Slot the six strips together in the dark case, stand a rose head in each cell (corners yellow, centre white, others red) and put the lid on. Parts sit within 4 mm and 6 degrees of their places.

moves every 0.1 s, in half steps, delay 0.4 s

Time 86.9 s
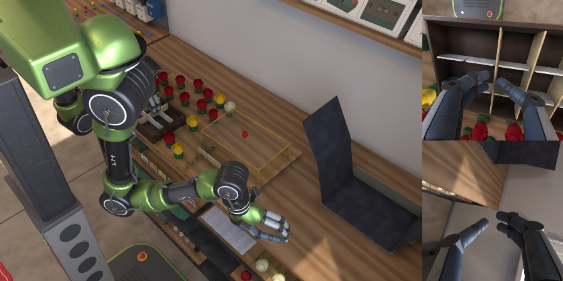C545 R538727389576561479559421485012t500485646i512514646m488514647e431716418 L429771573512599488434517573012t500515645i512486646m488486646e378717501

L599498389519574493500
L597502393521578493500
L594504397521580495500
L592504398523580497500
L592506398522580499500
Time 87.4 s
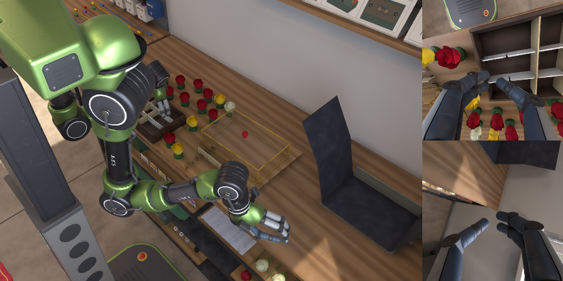C545 R538727388576561479559421484012t500485646i512514646m488514647e431716418 L445763556511599494462510592012t500515645i512486646m488486646e375717496

L592506397522580499500
L597506395522580501500
L601506390520578501500
L602508388520574503500
L594516397516562502500
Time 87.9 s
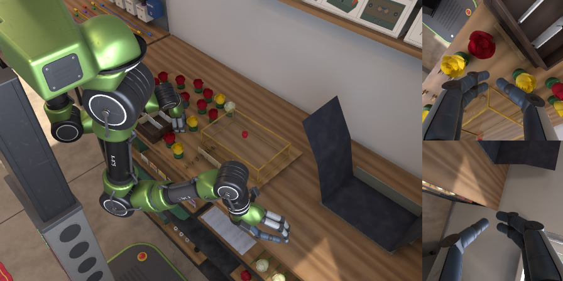C545 R538727389576561479559421485012t500485646i512514646m488514647e431716418 L465764534511599503519494598012t500515645i512486646m488486646e371717494

L580522413512546504500
L556528440506530501500
L534530463504516501500
L515522482
hold
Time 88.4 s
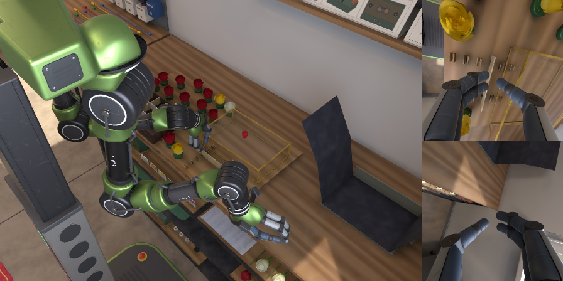C545 R538727388576561479559421484012t500485646i512514646m488514647e431716418 L485766512513598512565483574012t500515645i512486646m488486646e379717495

hold
hold
hold
hold
L498508500
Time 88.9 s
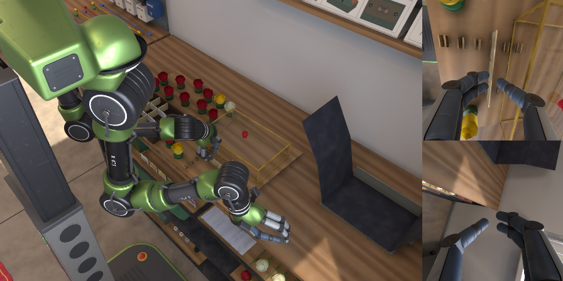C545 R538727388576561479559421484012t500485646i512514646m488514647e431716418 L492771505513598513572481567012t500515645i512486646m488486646e385717494

L498518500498502498500
L498528500
L498532500
L498528500
L498518500
L498510500
hold
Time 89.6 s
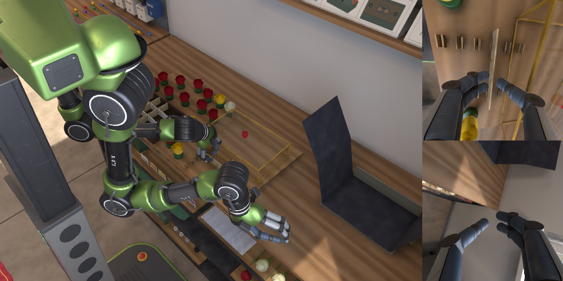C545 R538727388576561479559421484012t500485646i512514646m488514647e431716418 L492773505514598512573481566012t500515645i512486646m488486646e385717494

hold
hold
Lt500496500i500504500m500504500
L498498500
Lt500495500i500504500m500504500
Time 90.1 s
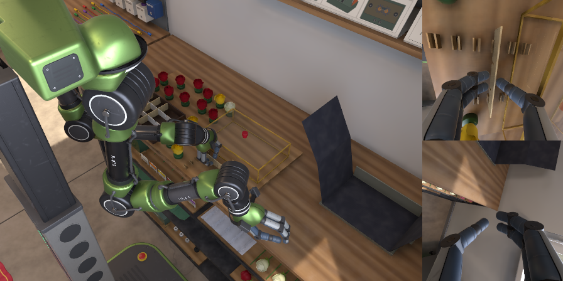C545 R538727388576561479559421484012t500485646i512514646m488514647e431716418 L492777505514598512573481566012t500515645i512486646m488486646e385717494

Lt500495500i500504500m500505500
Lt500495500i500504500
Lt500495500i500504500m500505500
Lt500495497i500504498m500504498
Lt500483490i500513493m500514493
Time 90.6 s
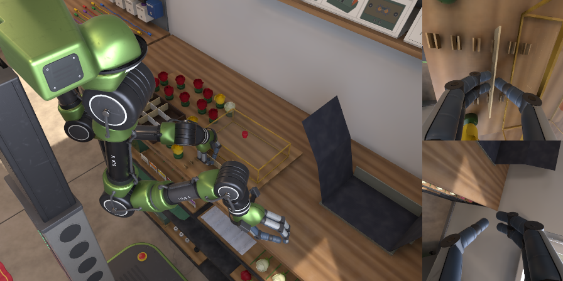C545 R538727388576561479559421484012t500485646i512514646m488514647e431716418 L492778505514598512573481566003t500510645i512490646m488490646e385717494

L498496500t500473482i500522488m500523487
L498492500t500470479i500524486m500525485
L498482500t500471481
L498474500t500472481
L498460502
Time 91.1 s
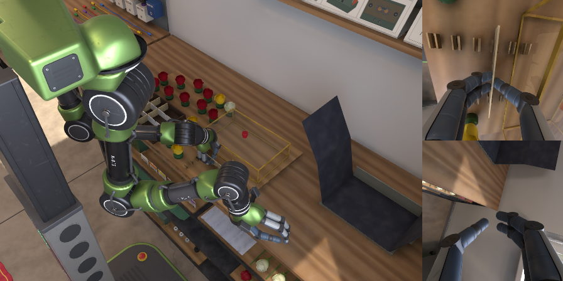C545 R538727388576561479559421484012t500485646i512514646m488514647e431716418 L492778505514598512573481566000t500507644i512493646m488493646e385717494

L495446503500498500500
L484430514500492500500
L467420529496484499500
L445426555492470499500
L424444576488452496500
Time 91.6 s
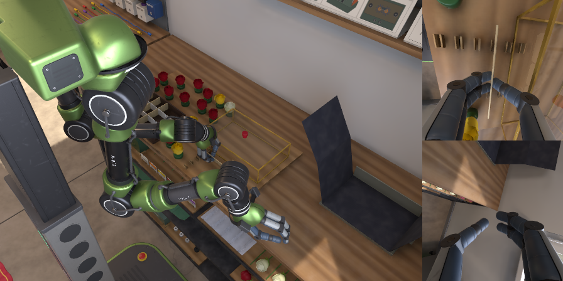C545 R538727388576561479559421484012t500485646i512514646m488514647e431716418 L492773505514598512573481566000t500506644i512493645m488493646e385717494

L411464592484436498500
L407478593482426497500
L411486592482422499500
L414492586482420499500
L419492585484420502500
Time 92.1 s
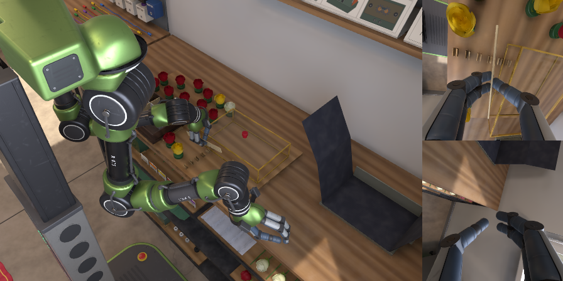C545 R538727388576561479559421484012t500485646i512514646m488514647e431716418 L483759515514599510558484580000t500506644i512493645m488493646e380717495

L419494583483420504500
L419492585483420504500t500473482m500525485
L416492587483420506500
L413494592485420506500
L407500595485422508500
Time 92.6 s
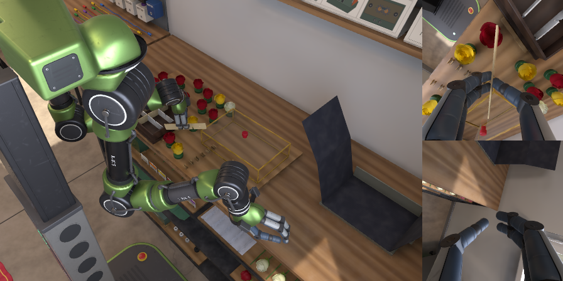C545 R538727388576561479559421484012t500485646i512514646m488514647e431716418 L465756534511599503506497600000t500506644i512493645m488493646e375717495

L409512594487430508500
L419528583491444507500
L438540562495462505500
L460546537497478504500
L481536517
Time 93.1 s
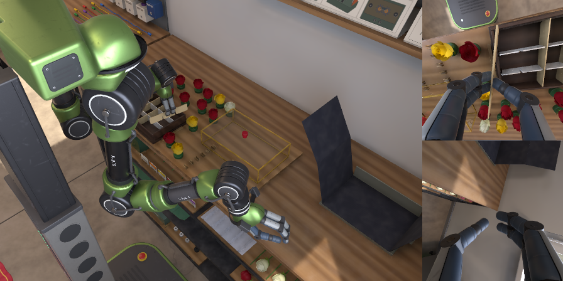C545 R538727389576561479559421485012t500485646i512514646m488514647e431716418 L447755553508600496451508587000t500506644i512493645m488493646e378717497

L493522507
hold
hold
hold
hold
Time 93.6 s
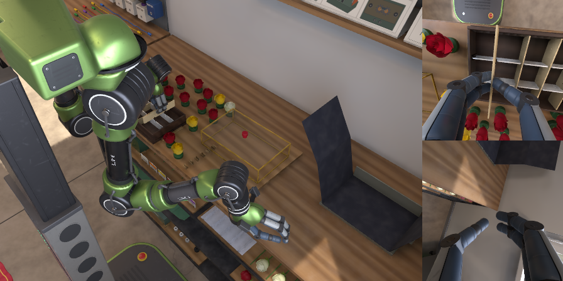C545 R538727389576561479559421485012t500485646i512514646m488514647e431716418 L437763563507600493433510573000t500506644i512493645m488493646e379717500

L498502500
L498504500500502498500
L498510500t500474483i500524486m500526485
L498512500
L498514500
L498514500
L498514500
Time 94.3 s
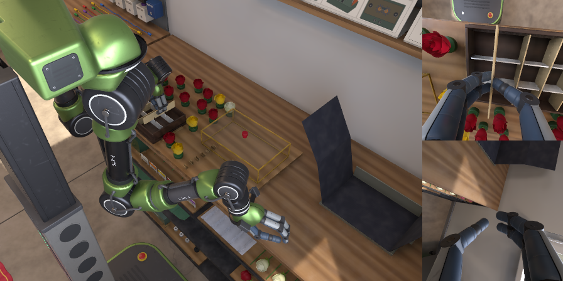C545 R538727389576561479559421485012t500485646i512514646m488514647e431716418 L437764564507600493433509573000t500506644i512493645m488493646e379717500

L498514498
L498512498
L498514498
L498514500
L498514500
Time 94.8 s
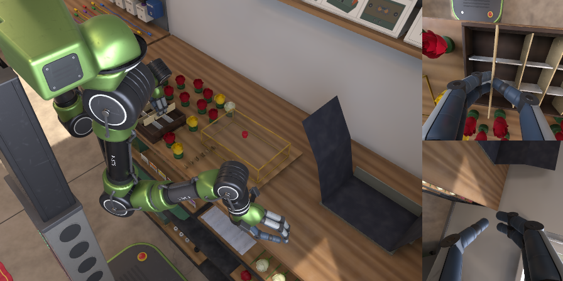C545 R538727389576561479559421485012t500485646i512514646m488514647e431716418 L437767564507600493433510574000t500506644i512493645m488493646e379717499

L498512500
L498512500
L498514498
L498514498
L498514498
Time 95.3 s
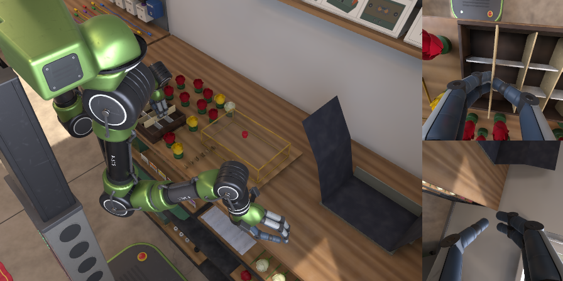C545 R538727389576561479559421485012t500485646i512514646m488514647e431716418 L437770564507600493433510574000t500506644i512493645m488493646e379717499

L498514500
L498514500
L498514500
hold
hold
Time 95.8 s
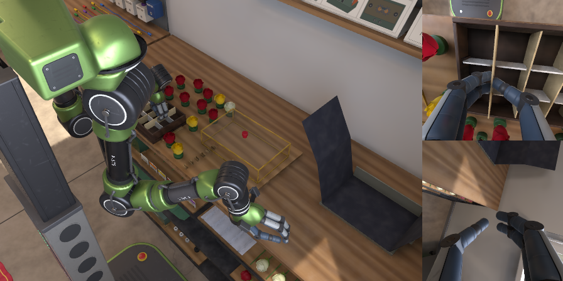C545 R538727389576561479559421485012t500485646i512514646m488514647e431716418 L437773564507600493433510574000t500506644i512493645m488493646e378717499

hold
Lt500479488i500520489m500522488
Lt500492496i500508496m500509496
Lt500501500i500499500m500499500
Lt500502500i500498500m500498500
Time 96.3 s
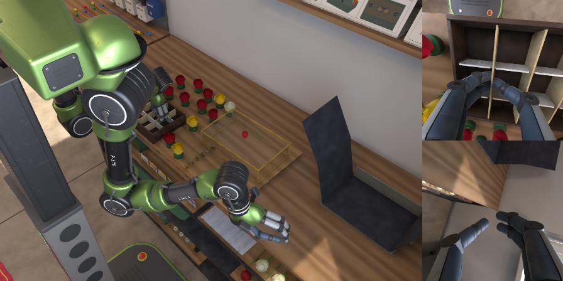C545 R538727389576561479559421485012t500485646i512514646m488514647e431716418 L437775564507600493433510574000t500506644i512493645m488493646e378717499

Lt500502500i500497500m500497500
Lt500503500i500497500m500497500
Lt500513501i500489500m500488500
Lt500521501i500481501m500481500
Lt500526501i500475501m500475500
Lt500522500i500478500m500478500
Li500486500m500486500
